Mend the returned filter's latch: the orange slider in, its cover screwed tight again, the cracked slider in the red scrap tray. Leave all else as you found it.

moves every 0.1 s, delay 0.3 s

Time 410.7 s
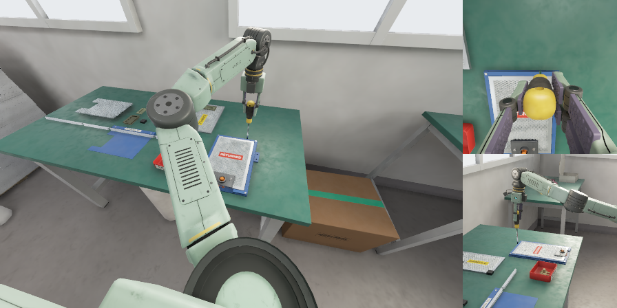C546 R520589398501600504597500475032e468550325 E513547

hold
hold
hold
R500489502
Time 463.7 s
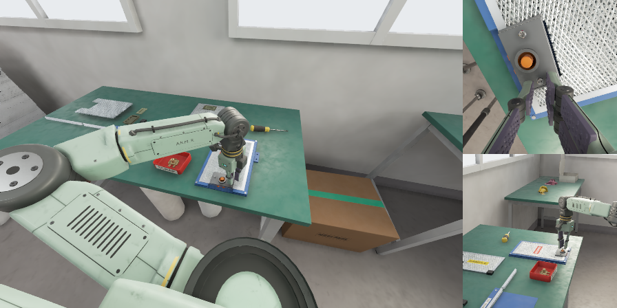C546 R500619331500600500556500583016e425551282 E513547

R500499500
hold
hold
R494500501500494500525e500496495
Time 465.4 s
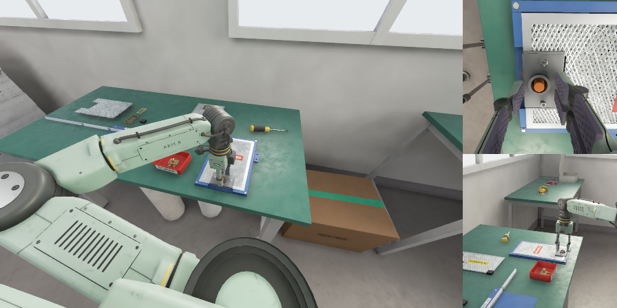C546 R491622333500600500524500597041e421556276 E513547

hold
R500500500
hold
hold
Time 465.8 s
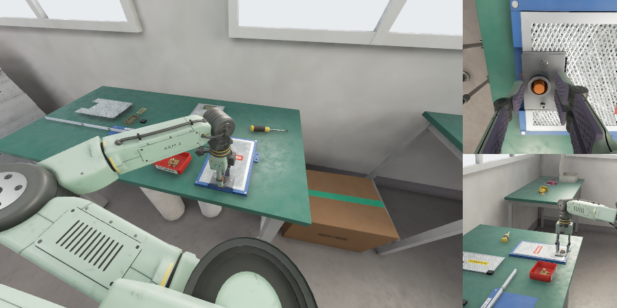C546 R491622333500600500524500597036e421556276 E513547

hold
R500500500500500500493
R500500500500500500504
hold
hold
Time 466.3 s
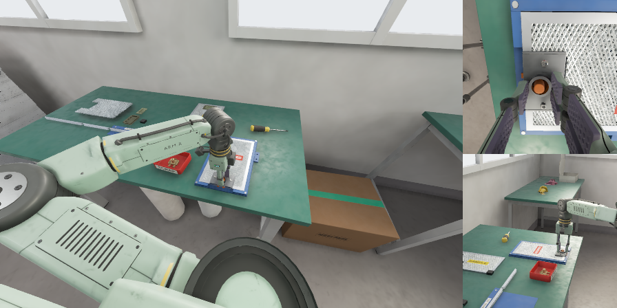C546 R491622333500600500524500597030e421556276 E513547

hold
hold
R500500500500500500511
hold
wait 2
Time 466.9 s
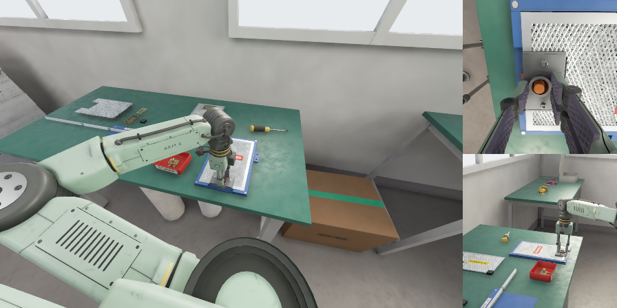C546 R491622333500600500524500597031e421556276 E513547

hold
hold
R501488502
R505477508500500500505
R514478525500499500500e515486525
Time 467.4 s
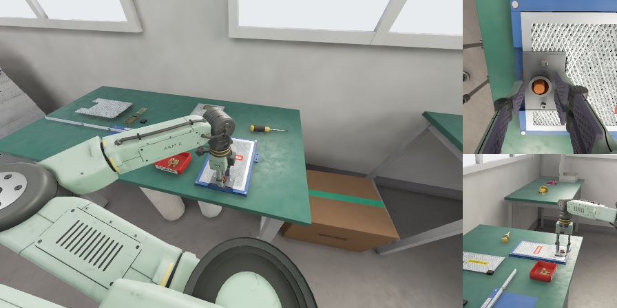C546 R491622333500600500524500597041e421556276 E513547

R524485542500497500500e525487543
R529491551500496501500e530493551
R530495553500496500500e533498550
R530497553500496500500e535500546
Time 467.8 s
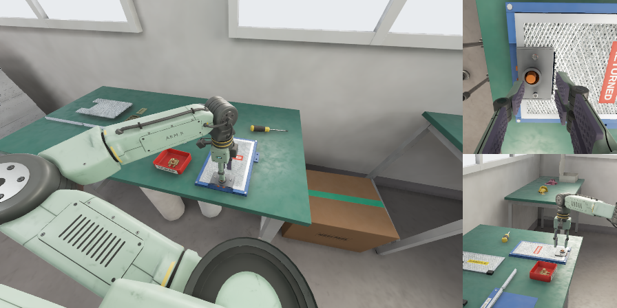C546 R495614341500600500523500597046e427551286 E513547

R531497555501496500500e539502545
R531498555501496500500e541502541
R530498554501496500500e543505538
R531497554501496500500e547507536
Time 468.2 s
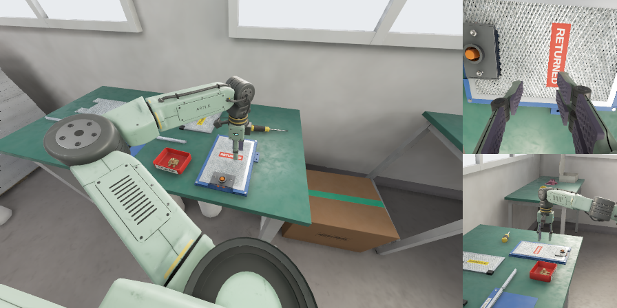C546 R509612364500600499517501599046e443550308 E513547

R530498554502496500500e549507532
R531498555502496500500e555508530
R529498553501496500500e561510527
R526500548501497500500e562511522
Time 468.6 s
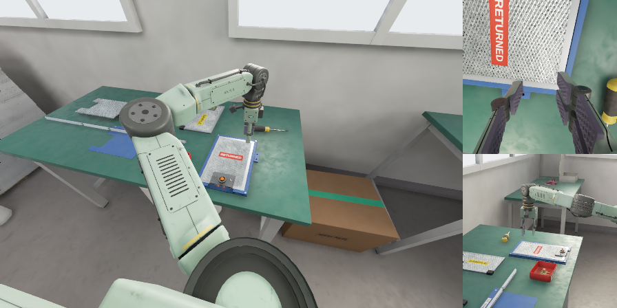C546 R522610387500600498511502599046e464553324 E513547

R524502543502497501500
R517510531
R508518517
R502517508501499500500
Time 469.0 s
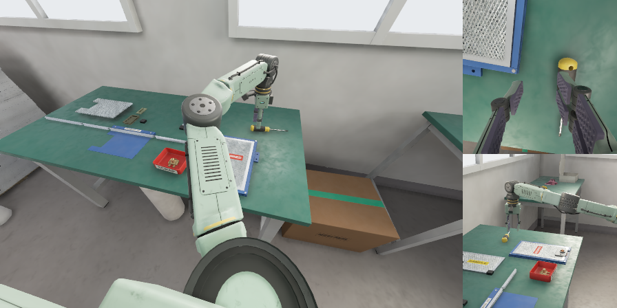C546 R535610409500600498506502600046e492558333 E513547

hold
hold
hold
R498509501500501500500
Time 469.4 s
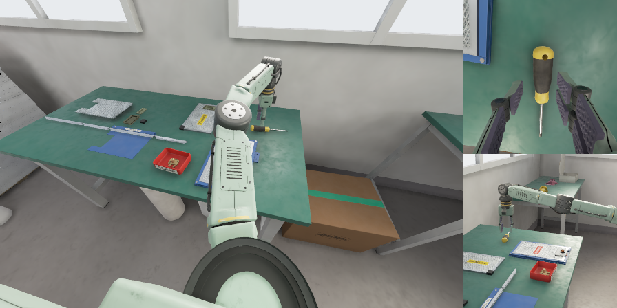C546 R539615415500600499504501600046e500562335 E513547

R497518502500502500500
R498522502
R499519502501501500500
R500517501
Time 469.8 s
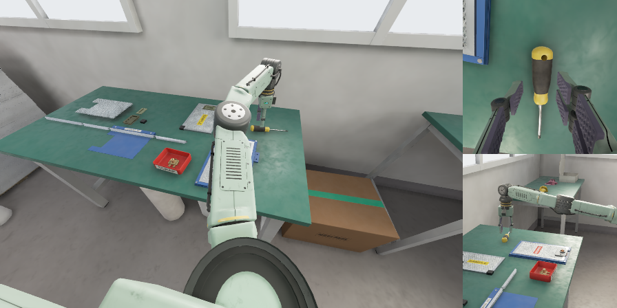C546 R538616416500600500505501600046e499563335 E513547

R500515500
R500509500
R499503500
hold
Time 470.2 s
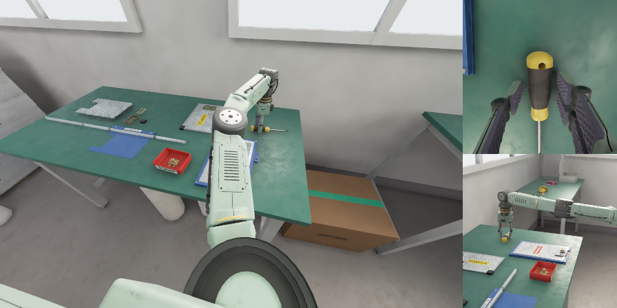C546 R538626416500600500507500600046e497568336 E513547

R500500500500500500460
R500500500500500500460
R500500500500500500460
R500499500500500500462
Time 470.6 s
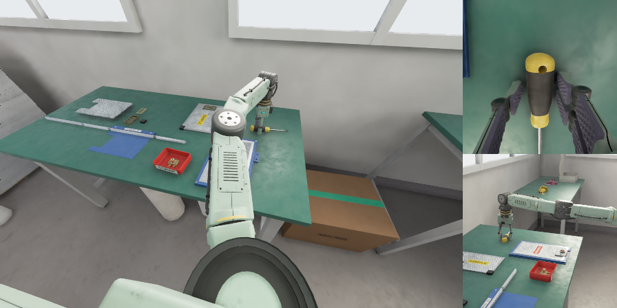C546 R537628416500600500507500600046e497569336 E513547

hold
hold
hold
hold
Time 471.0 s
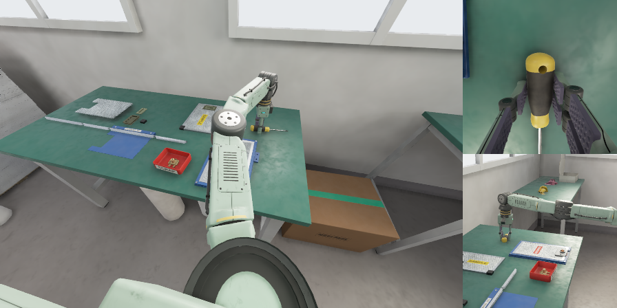C546 R537628416500600500507500600033e497569336 E513547

R500488500e502491499
R499475501e505485498
R498459502e511481498
R497454503500502500500e513480496
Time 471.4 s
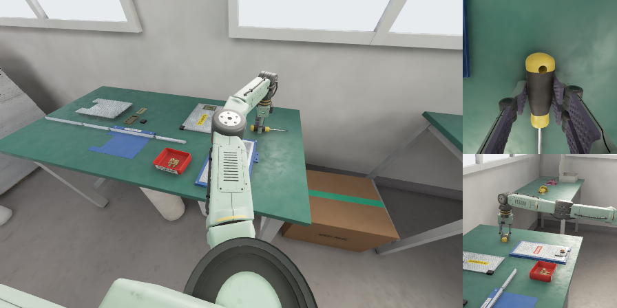C546 R538627416500600500507500600032e497567335 E513547

R496462504505513499500
R495478505510524499500
R494488506513530500500
R495489506514533501500e463491492
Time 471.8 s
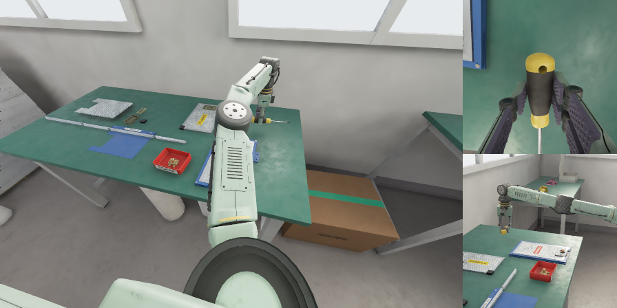C546 R537612417500600500508500600032e501561335 E513547

R496489506514533502500e467492491
R495490506514532504500e469494490
R494490507515532505500e470495490
R493491507516532507500
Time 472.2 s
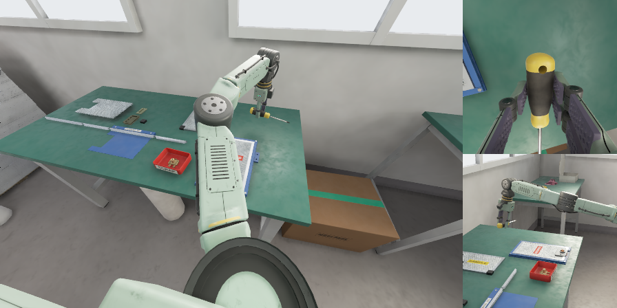C546 R534604420504598520554481582032e483555331 E513547

R493491507516531509500
R493491508516530511500
R493491508517529512500e478498490
R494492507517529513500e478497488
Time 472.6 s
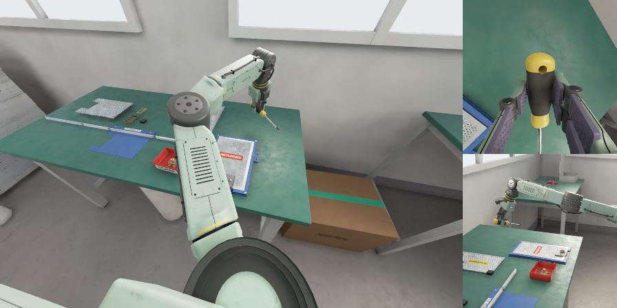C546 R532600423509591539587473541032e470554327 E513547

R494494505517527515500e479498488
R494499503516524514500e480501489
R495508498510514508500
R495516493503505503500
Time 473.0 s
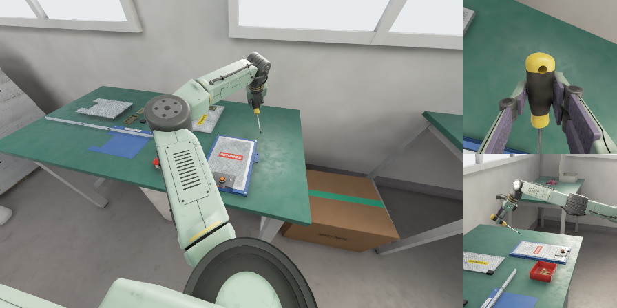C546 R529596426514581557599488493032e461553322 E513547

R496515490
R497509489499499500500
R497500490496499501500
R497493490492500502500
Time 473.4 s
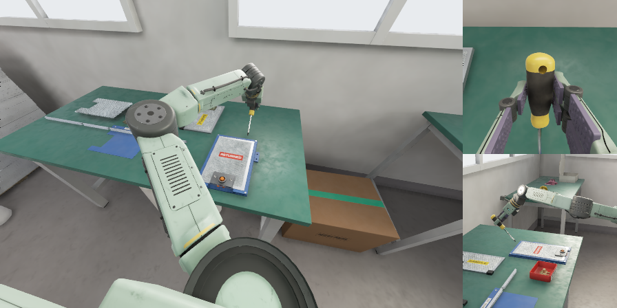C546 R527600425516575564597500475032e455555319 E513547

R497490488488500503500
R498488486487500503500
R497489485487500503500
R496489484487499503500e511487502
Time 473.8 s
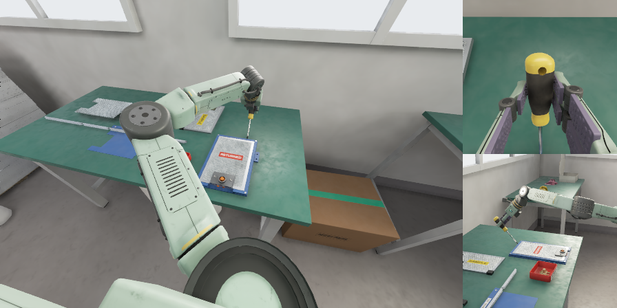C546 R525600421515579560597500476032e454553318 E513547

R496489483486499503504
R496490482486500504500e511497505
R495492482486501504500e510504507
R496494483486500503500e511503507
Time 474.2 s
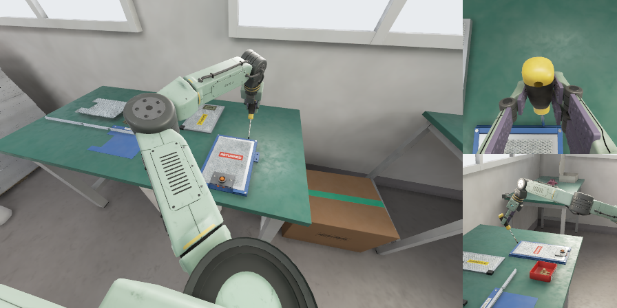C546 R524595414511590543597500476031e460548319 E513547

R496495483487500503500e511498505
R496496483488500504500e510496503
R496497484488500504500e510496502
R496499486489500503500
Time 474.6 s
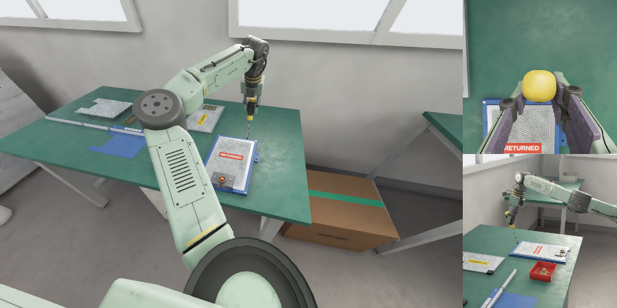C546 R522591406506597523597500476031e464548322 E513547

R497499488491500502500
R497500490493500502500
R498500492495500502500
R499501494496500502490
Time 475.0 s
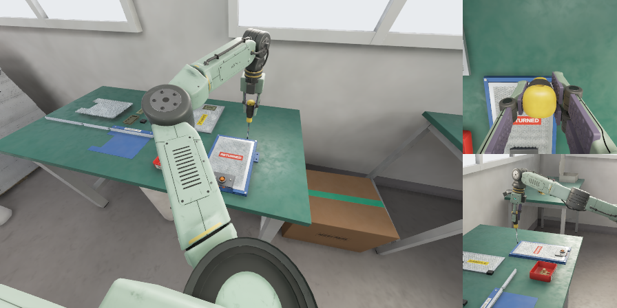C546 R520590399502600507597500475032e467547323 E513547

R499500497497500501500
hold
hold
hold
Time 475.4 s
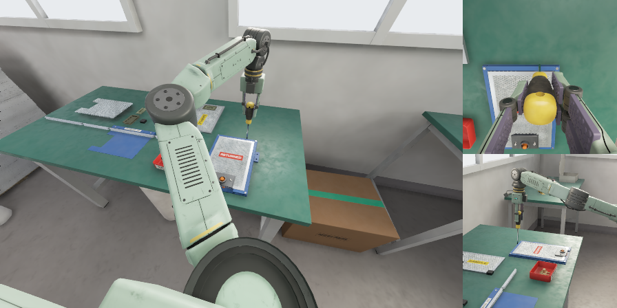C546 R520590396500600501597500475031e468547324 E513547

hold
R501489501
R501478502500498500500
R499473498500488500500e506485496
R496477491500476500500e499482492
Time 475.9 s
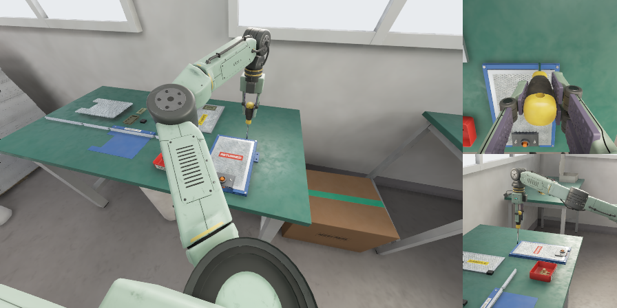C546 R519589396500600500597500475031e469547324 E513547

R494485483500462500500e488484487
R493495478500451500500e481487484
R492499476499445500500e479491484
R492500476499444500500e479497486
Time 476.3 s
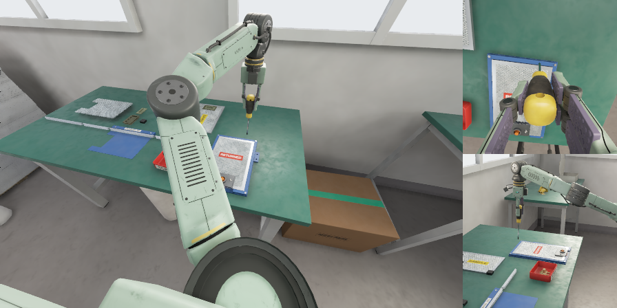C546 R519579394500600500600500501031e468540320 E513547

R493500476499445500500e479502488
R492500476499444500500e479501486
R492499476500444500500e480503488
R492499476500445500500
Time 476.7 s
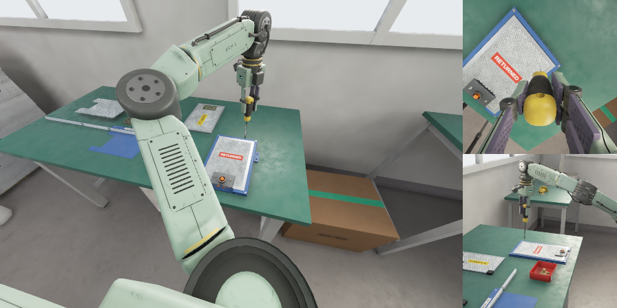C546 R515579383500600500568500573031e459538314 E513547

R492500476499444500500e482501486
R492500476499445499500e484498485
R492500476499444499500e483501485
R493499476499445500500e485501485
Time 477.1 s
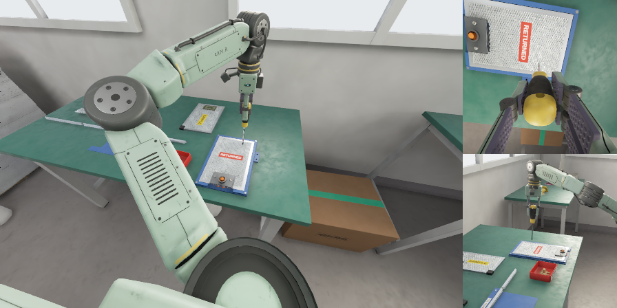C546 R512579373500600501490499600031e450538308 E513547

R492500476499443500500e486500485
R492500477499445500500e486502486
R492500476499444500500e486499483
R492500476500445500500e487501484
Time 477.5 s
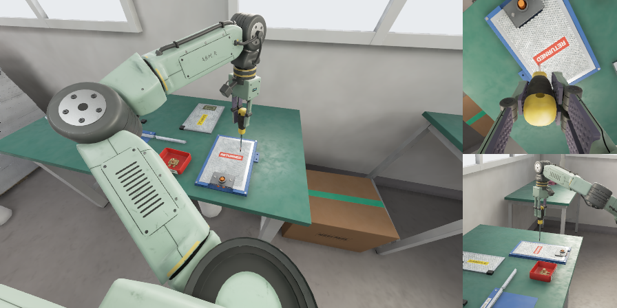C546 R508579362500600500419500559031e443538300 E513547

R492499476500444500500e487498481
R492500476499444500500e488499482
R492499476499444500500e488503485
R492500477499445500500e488503483
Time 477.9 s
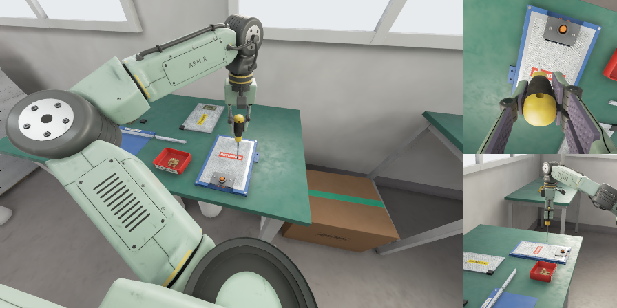C546 R505579353500600501401500490031e438538295 E513547

R492500476499444500500e488502482
R493500477500446500500e489505485
R494501481500452500500e491502485
R495504485499460500500e493502488
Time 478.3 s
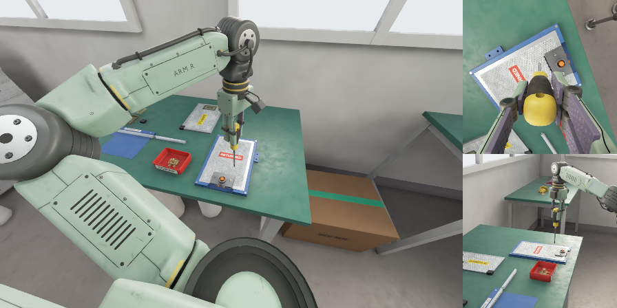C546 R501579341500600500451500413031e432538285 E513547

R497510490499476500500e495501490
R499514495e496501493
R499509499
R500503500
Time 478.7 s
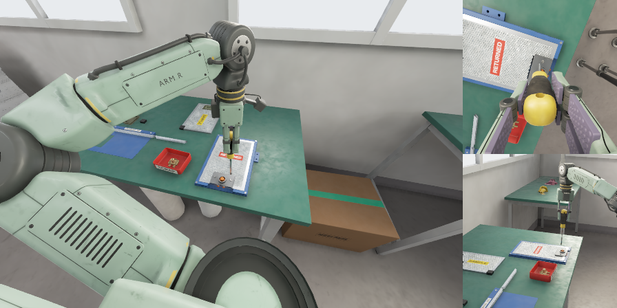C546 R499580333500600500511500401031e429540280 E513547

hold
R500500500
hold
R500501500
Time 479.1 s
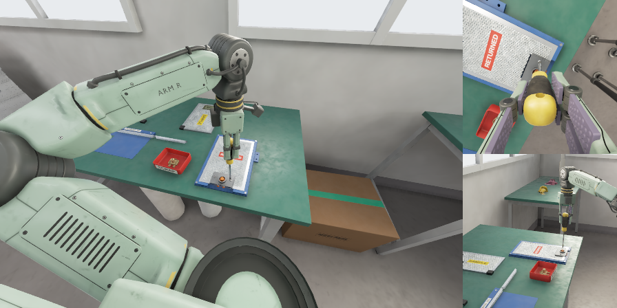C546 R498584332500600500518500402031e428540279 E513547

R500502500
R500504500
R500506500500504500500
R500505500500523500500
R500503500500544500500
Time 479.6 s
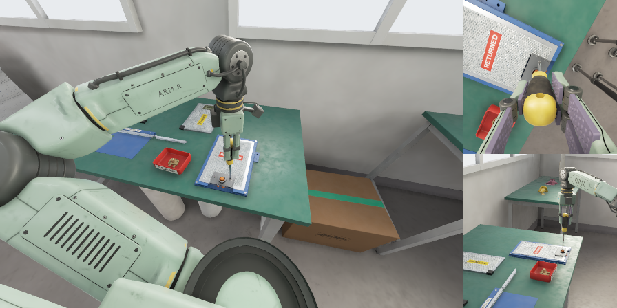C546 R498584332500600500518500402031e428540279 E513547

R500503501500554500500e497518510
R500503501500557500500e499507504
R500503501500557500500e499504502
R501503501500558500500e499503501
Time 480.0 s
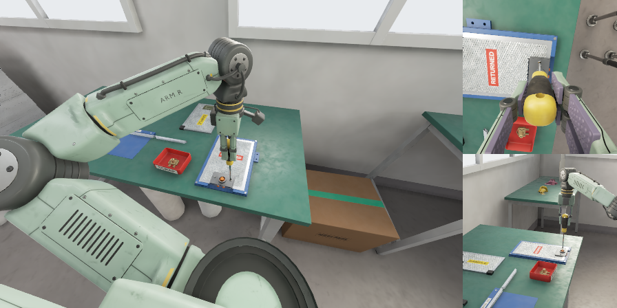C546 R498585332500600500463500407031e426548283 E513547

R501503501500556500500e499505502
R501503500500557500500e500502501
R501503500500556500500e500499499
R501503500500558499500e500501500
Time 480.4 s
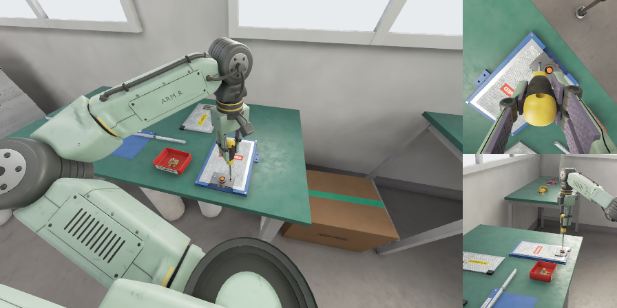C546 R499585333500600500406500467031e427549284 E513547

R501503500500558499500e499503500
R501503500500556500500e500500500
R502503499500556500500e500500500
R501503499499556500500e499503501
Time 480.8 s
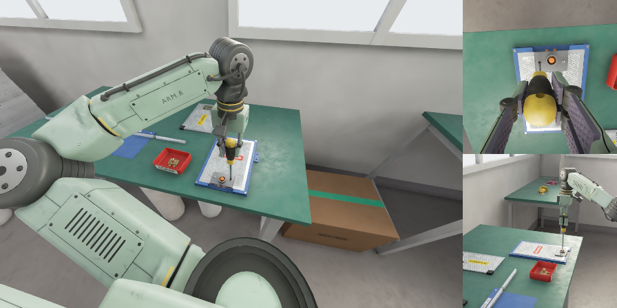C546 R499585333500600500413500550031e427549284 E513547

R501503499499557500500e499502500
R501503499499557499500e499500498
R500503499499557500500e499502500
R500503499499557500500e499502500
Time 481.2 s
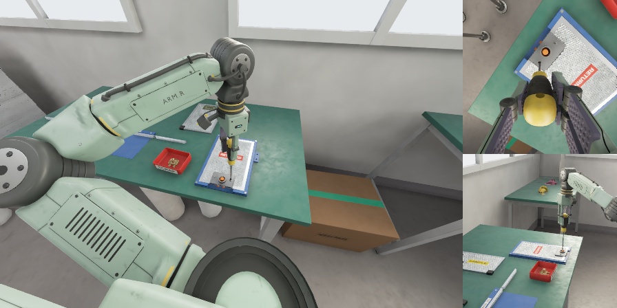C546 R499585332500600501469499595031e427548284 E513547

R500503499499557500500e499499498
R500503498499556500500e499501499
R500503498499557500500e498504500
R499503499499557500500e499501499
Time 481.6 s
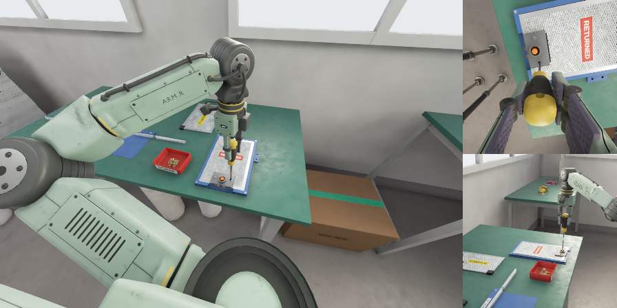C546 R499585332500600500551500586031e427548284 E513547

R499503499499557500500e499501499
R499503499499553500500e499502500
R499503500499533500500
hold
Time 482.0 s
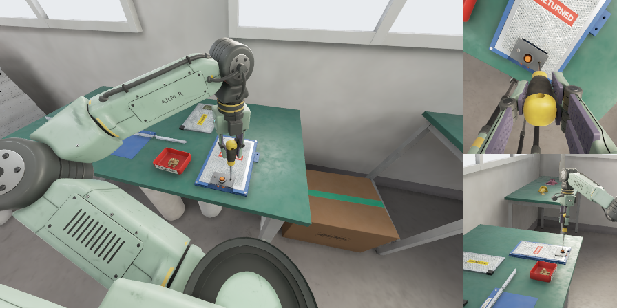C546 R499585332500600501598500518031e426548284 E513547

hold
hold
R500500500
R500496500499497500500
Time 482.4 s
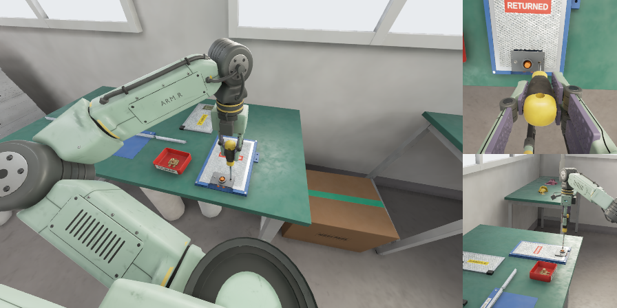C546 R499585332500600500598500478031e426550284 E513547

R500496500500477500500e503482491
R501497499500455501500e505470483
R501499500500445500500e504479488
R501500501500444500500e500497498
R500500501500444500500e500499500
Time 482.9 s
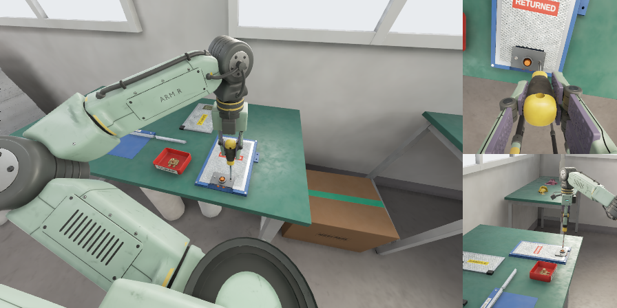C546 R499584332500600500599500513031e427542281 E513547

R501500501500444500500e501498500
R501499501500443500500e500500500
R500500501500443500500e500499499
R499500501500444500500e500499499
